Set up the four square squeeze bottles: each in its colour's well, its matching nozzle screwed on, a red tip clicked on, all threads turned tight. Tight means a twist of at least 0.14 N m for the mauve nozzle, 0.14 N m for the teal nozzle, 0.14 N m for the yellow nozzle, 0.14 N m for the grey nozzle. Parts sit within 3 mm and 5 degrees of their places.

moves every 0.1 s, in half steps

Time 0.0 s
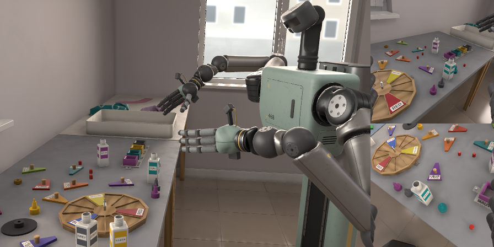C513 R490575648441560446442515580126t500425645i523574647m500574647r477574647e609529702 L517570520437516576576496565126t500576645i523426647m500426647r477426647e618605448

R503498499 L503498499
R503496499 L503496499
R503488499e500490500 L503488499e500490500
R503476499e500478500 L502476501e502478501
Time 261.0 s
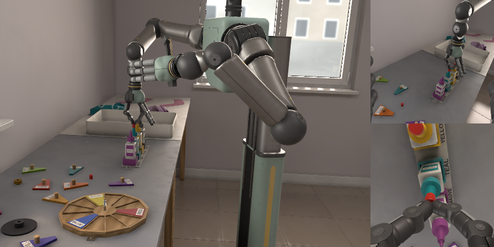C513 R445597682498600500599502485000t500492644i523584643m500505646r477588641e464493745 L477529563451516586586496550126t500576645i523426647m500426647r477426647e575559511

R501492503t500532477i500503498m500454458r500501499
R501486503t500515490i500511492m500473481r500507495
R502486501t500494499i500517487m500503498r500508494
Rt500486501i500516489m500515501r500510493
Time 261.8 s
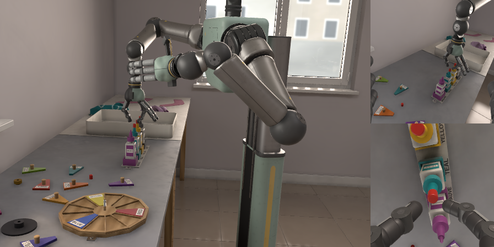C513 R445595682498600500599502485023t500479645i523600631m500520647r477602630e464492746 L477529564451516586586496550126t500576645i523426647m500426647r477426647e575559511

hold
hold
hold
hold
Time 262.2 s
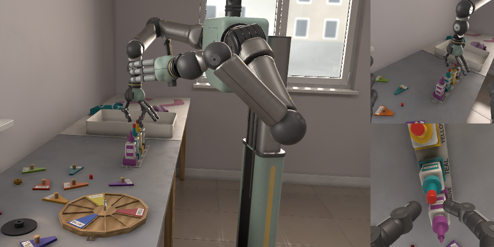C513 R445595682498600500599502485024t500478645i523602629m500520647r477602629e464492746 L477529564451516586586496550126t500576645i523426647m500426647r477426647e575559511

hold
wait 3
R502484501500498500500
R501468498
R498458492500496500500
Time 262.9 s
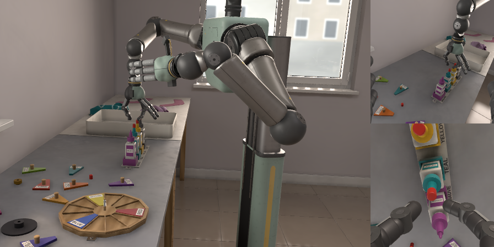C513 R445592682498600500599502486024t500478645i523602629m500520647r477602629e465491746 L477529564451516586586496550126t500576645i523426647m500426647r477426647e575559511

R492456485500492500500
R488464475500492500500
R483474464500492500500
R473488445500488500500e464478440
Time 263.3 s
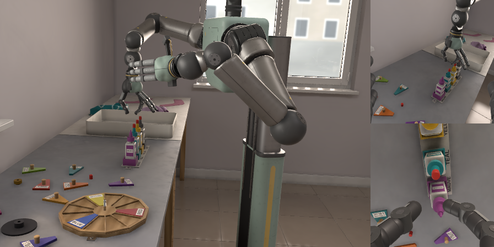C513 R442584676498600500600502491024t500478645i523602629m500520647r477602629e462487742 L477529564451516586586496550126t500576645i523426647m500426647r477426647e575559511

R463500425500484500500e454486421
R457516411500478500500e448500406
R455530406500474500500
R454536405500474500500
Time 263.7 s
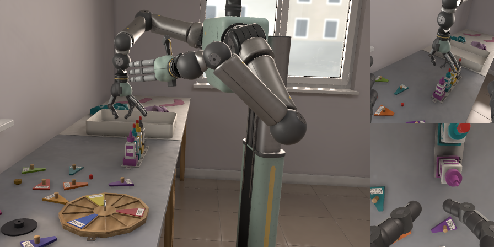C513 R432588657499600500600501508024t500478645i523602629m500520647r477602629e452486722 L477529563451516585586496550126t500576645i523426647m500426647r477426647e575559511

R455542406500474500500
R455548407499472502500
R455554410499472502500
R458558414499472502500
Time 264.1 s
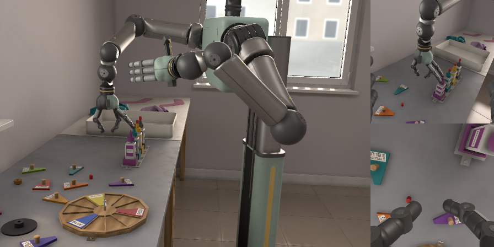C513 R422598636499600501596500528024t500478645i523602629m500520647r477602629e445493698 L477529563451516586586496550126t500576645i523426647m500426647r477426647e575559511

R460564419499474502500e497542392
R463574425497476501500e504548395
R467580435497478501500e509562403
R475582453499482502500
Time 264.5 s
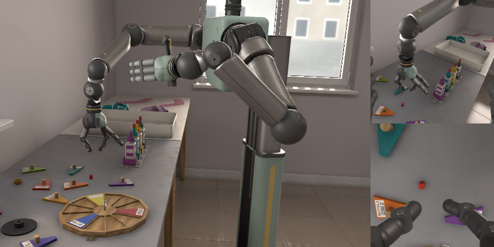C513 R413614618500600500589500546024t500478645i523602629m500520647r477602629e445504675 L477529563451516585586496550126t500576645i523426647m500426647r477426647e575558511

R485576474499486502500
R492554489499490502500
R498534499
R501514503
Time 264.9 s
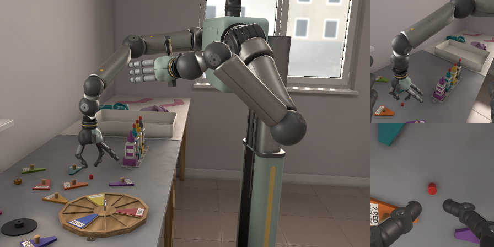C513 R411627614500600500585500552024t500478645i523602629m500520647r477602629e448514666 L477529563451516586586496550126t500576645i523426647m500426647r477426647e575559511

R503504504499500502500
R503498504
hold
R501500503
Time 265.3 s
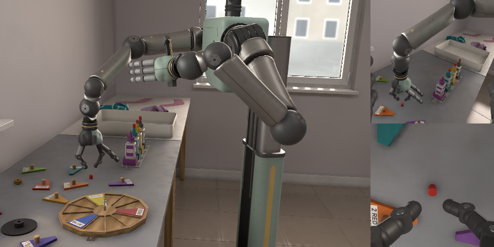C513 R411628614499600500585501552024t500478645i523602629m500520647r477602629e448514666 L477529563451516586586496550126t500576645i523426647m500426647r477426647e575559511

R502514505
R502530505
R501538503e511544488
R501538503e513548489
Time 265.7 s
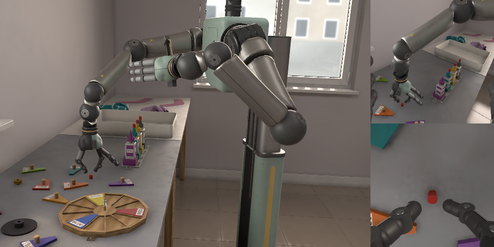C513 R411634614499600500585500552024t500478645i523602629m500520647r477602629e449520665 L477529563451516586586496550126t500576645i523426647m500426647r477426647e575559511

R503528504e510536490
R503514504
R501506503
hold
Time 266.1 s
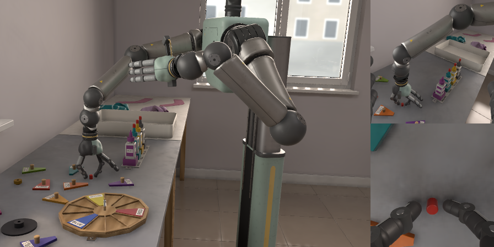C513 R411638614499600500585500552024t500478645i523602629m500520647r477602629e450524664 L477529563451516586586496550126t500576645i523426647m500426647r477426647e575559511

hold
hold
R504498502t500504500m500496500
Rt500505500m500495500
R504498502t500505500m500494500
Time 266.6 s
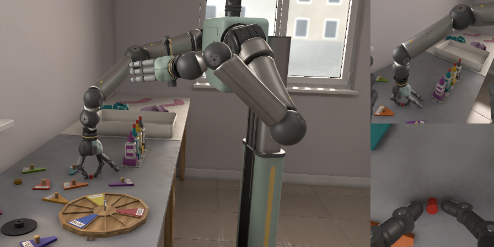C513 R411638614499600500585500552018t500481645i523602629m500517647r477602629e450525664 L477529563451516586586496550126t500576645i523426647m500426647r477426647e575559511

Rt500505500m500494500
R502498501500502500500t500501500m500498500
Rt500505499i500499501m500493498r500499501
Rt500509496i500498502m500486494r500496504
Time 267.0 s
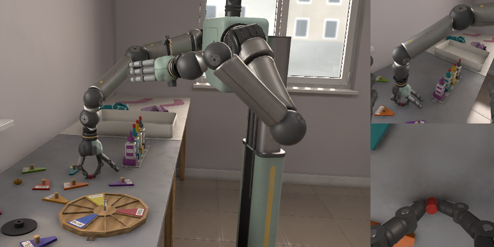C513 R411638614499600500586500551011t500484645i523602629m500513647r477602629e451525663 L477529563451516586586496550126t500576645i523426647m500426647r477426647e575559511

R503494504t500513495i500495504m500481491r500494505
R503478504i500494505r500494505
R503456504500502500500t500512495i500494505m500482492r500494505
R506426506500506500500t500512495i500494505r500494505
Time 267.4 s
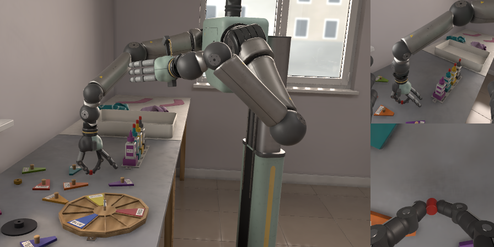C513 R411634614499600500586501551008t500485644i523597634m500511646r477596634e449521666 L477529563451516586586496550126t500576645i523426647m500426647r477426647e575559511

R509400512500508500500i500493505r500493505
R516392525500510500500i500493504r500493505
R527394539500512500500i500493504r500496503
R537402554501514498500i500493504r500496503
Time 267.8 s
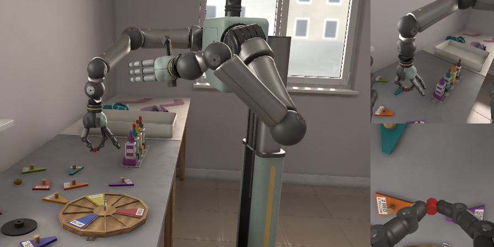C513 R415608620498600500590501543008t500485644i523588639m500511646r477589640e444506679 L477529563451516586586496550126t500576645i523426647m500426647r477426647e575559511

R546414566501514498500i500494503r500498501
R553428574501514498500i500494503r500499500
R557436583501516498500i500495503r500501499e507456592
R562446588501516498500e515446590
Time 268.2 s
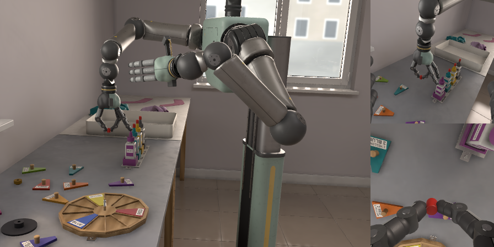C513 R427593636498600500594502533008t500485644i523582643m500511646r477584643e445495700 L477529563451516586586496550126t500576645i523426647m500426647r477426647e575559511

R564456591501514498500i500496502e522450587
R565466590501514498500e525470588
R561478585501512498500e527486585
R547494569499508497500e524496565
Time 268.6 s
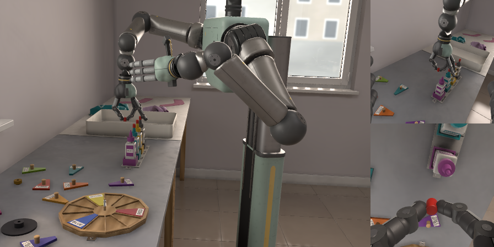C513 R440587655498600500597502524008t500485644i523578644m500511646r477584643e451487720 L477529563451516586586496550126t500576645i523426647m500426647r477426647e575559511

R532508547501506498500e514508542
R522516528501504498500e506512522
R514520517
R506524510501502498500
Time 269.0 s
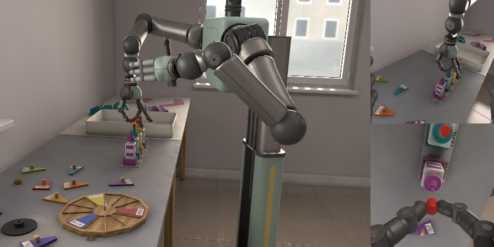C513 R444591661499600501598501521008t500485644i523578644m500511646r477584643e453489727 L477529563451516586586496550126t500576645i523426647m500426647r477426647e575559511

R504526505
R503522504
R503516504499500502500
hold
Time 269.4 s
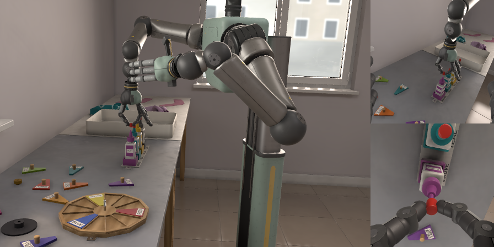C513 R444595661499600501598501521008t500485644i523578644m500511646r477584643e452492727 L477529563451516586586496550126t500576645i523426647m500426647r477426647e575559511

hold
hold
R502502501499502502500
R501506498498502504500
R501508498496502503500
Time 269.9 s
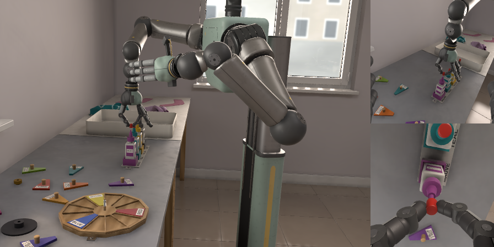C513 R444596661498600500598502520008t500485644i523578644m500511646r477584643e452493727 L477529563451516586586496550126t500576645i523426647m500426647r477426647e575559511

R502510501
R501510503499500502500
R502510501
R502510501
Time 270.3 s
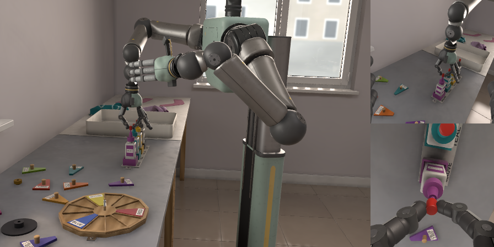C513 R444598660497600499598504519008t500485644i523578644m500511646r477584643e452494727 L477529563451516586586496550126t500576645i523426647m500426647r477426647e575559511

R502510501
R502510501
R502508501
R504506502
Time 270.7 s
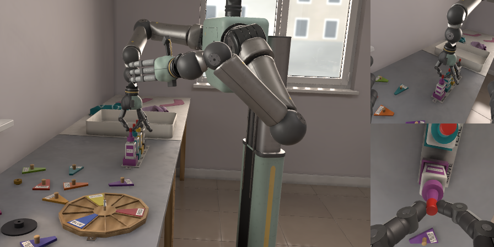C513 R444601660496600499598504519008t500486644i523578644m500511646r477584643e452496727 L477529563451516586586496550126t500576645i523426647m500426647r477426647e575559511

hold
R501498503
R501498503
hold
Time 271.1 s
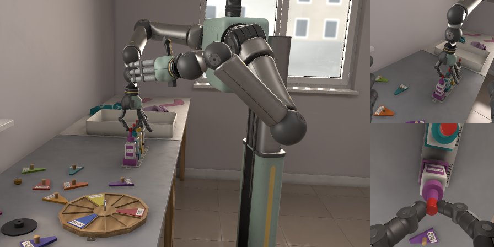C513 R444601660496600499598504519008t500486644i523578644m500511646r477584643e452496727 L477529563451516586586496550126t500576645i523426647m500426647r477426647e575559511

hold
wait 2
Rt500509497m500488495r500503498
Rt500503499m500496499r500501499
Rt500499500m500501500r500501500
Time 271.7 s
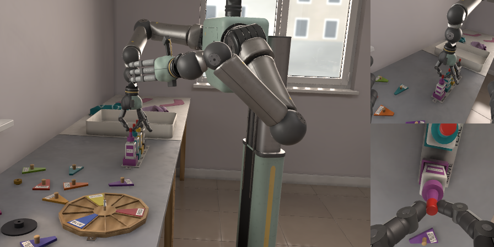C513 R444600660496600499598504519009t500485644i523578644m500512646r477582644e452496727 L477529563451516586586496550126t500576645i523426647m500426647r477426647e575559511

hold
R504498502t500499500r500502499
R504496502t500499500m500501500
R502492501t500496500i500504498m500504500r500504498
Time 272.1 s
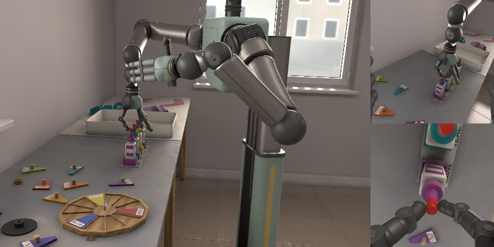C513 R444600660497600499598504520013t500483645i523578644m500514646r477584643e452496727 L477529563451516586586496550126t500576645i523426647m500426647r477426647e575559511

R501486503t500496500m500505500
R501480503i500507497m500504500r500505497
R499478502t500499500i500511494m500502500r500507496
R501486503i500512493r500511492
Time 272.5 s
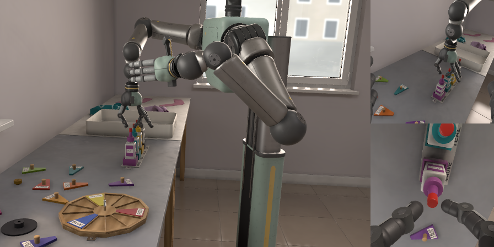C513 R444596661496600499598504520020t500480645i523587640m500518646r477589640e453494728 L477529563451516586586496550126t500576645i523426647m500426647r477426647e575559511

Ri500513492r500508494
R502498501i500510493r500508493
Ri500509493r500508493
Rt500501500m500499500r500507494
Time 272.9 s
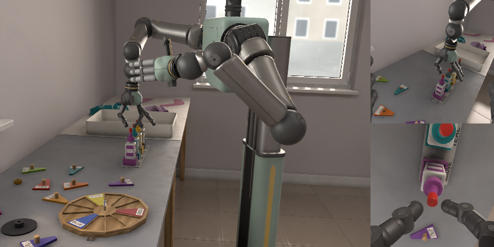C513 R444596661496600499598504519020t500480645i523598633m500518646r477599632e453493728 L477529563451516586586496550126t500576645i523426647m500426647r477426647e575559511

Rt500504500m500495500
hold
Rt500504500m500495500
R502500501500502500500t500504500m500495500
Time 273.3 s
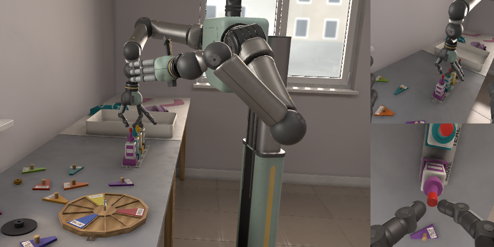C513 R444596661496600499598504519011t500484645i523600631m500513647r477602629e453493728 L477529563451516586586496550126t500576645i523426647m500426647r477426647e575559511

Rt500504500m500495500
Rt500504500i500502498m500495500
R502500501t500504500m500495500
R502504501t500504500m500495500
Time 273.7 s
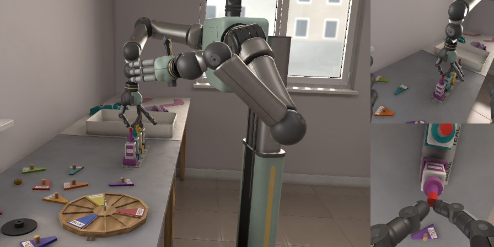C513 R444596660496600499598504519002t500488645i523600632m500508647r477602629e453494728 L477529563451516586586496550126t500576645i523426647m500426647r477426647e575559511

R503506504t500504500m500496500
R503508504t500504500
R501508503t500504500
R501512503t500507497i500502498m500488494r500499501
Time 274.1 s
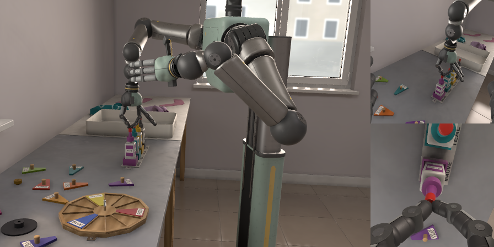C513 R444597660496600499598504519000t500491645i523600632m500506647r477602629e453494728 L477529563451516586586496550126t500576645i523426647m500426647r477426647e575559511

R501516503t500521488i500499500m500466478r500495504
R501518503t500533476i500497503m500452457r500494505
R500522504t500536473i500495504m500450452r500494505
R500524504i500495504r500494505
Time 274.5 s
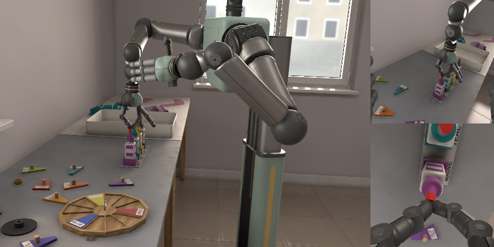C513 R444597660496600499598504519000t500492644i523595636m500505646r477597634e452495727 L477529563451516586586496550126t500576645i523426647m500426647r477426647e575559511

R501500503t500535473i500495504r500494505
Ri500495503r500493505
Rm500450451r500493504
Rt500532476i500497502m500451452r500495503
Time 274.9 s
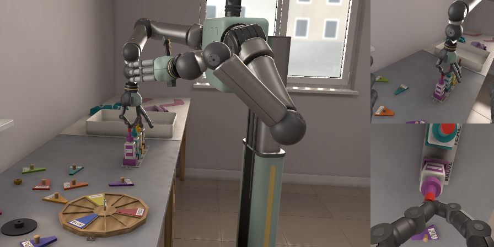C513 R443597660496600499598504519000t500495642i523589640m500504646r477588640e452494727 L476529563451516586586496550126t500576645i523426647m500426647r477426647e575559510

Ri500495503r500494503
R503502504i500494503r500493504
Ri500496502
Ri500497502r500495503
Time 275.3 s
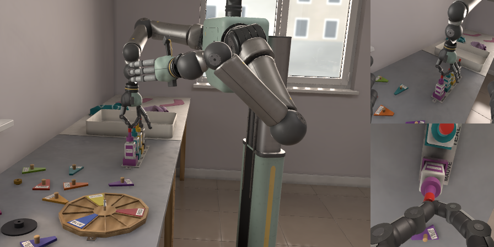C513 R444597660496600499598504519000t500495642i523584642m500504646r477582644e452495727 L477529563451516586586496550126t500576645i523426647m500426647r477426647e575559511

R503498504t500528480i500501500m500454459r500499500
R503490504t500512492i500508495m500474481r500509495
R501486503t500491501i500511493m500504498r500517489
Rt500484503i500517488m500516501r500518488
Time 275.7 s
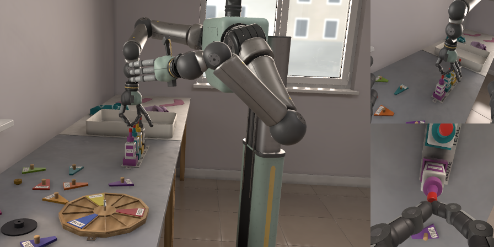C513 R443596660496600499598504519000t500492643i523590639m500504645r477588640e453494728 L477529563451516586586496550126t500576645i523426647m500426647r477426647e575559511

R504496502i500513490r500514489
Rt500489502
hold
hold
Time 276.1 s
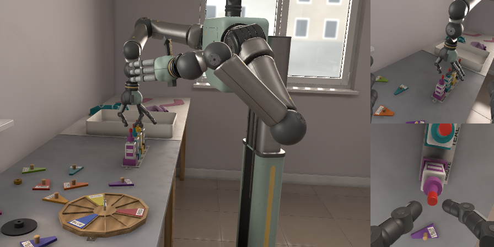C513 R444595660497600499598504519023t500479645i523602630m500520647r477602629e453493728 L477529563451516586586496550126t500576645i523426647m500426647r477426647e575559511

hold
hold
hold
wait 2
R502478501498500504500t500497500m500504500
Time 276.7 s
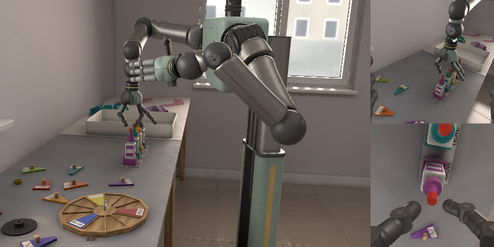C513 R444595660496600499598504519024t500478645i523602629m500520647r477602629e453493728 L477529563451516586586496550126t500576645i523426647m500426647r477426647e575559511

R499452502498500508500t500494500m500507500
R494420499495500518500t500490500m500510500
R488398496490500527500t500488500m500511500e528444529
R480398494489500528500t500488500m500512500e531432526
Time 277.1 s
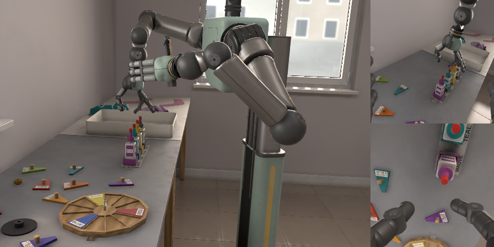C513 R442579660483598495597517518041t500470645i523602629m500529647r477602629e457485733 L477529563451516586586496550126t500576645i523426647m500426647r477426647e575559511

R477412492491500525500t500487500m500512500e528436515
R480440494494500515500t500487500m500512500e520458506
R486464497498500508500t500487500m500512500
R494484499
